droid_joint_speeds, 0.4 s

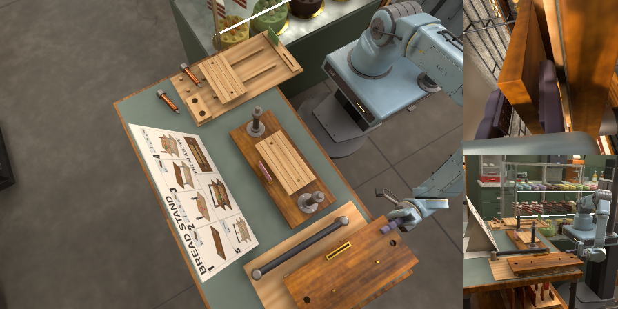R joints -74 66 -6 95 103 -94 -79, 431 501 21, 100 1 -1, -1 0 -100, 24. Torso joints 522. Base. Camera 799 329 853, -11 -30 -95, -87 49 -5

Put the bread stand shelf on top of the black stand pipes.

[0.03, 0.01, 0.00, -0.03, -0.03, 0.02, -0.02, 0.67, 0.000, 0.000, 0.000, 0.000]
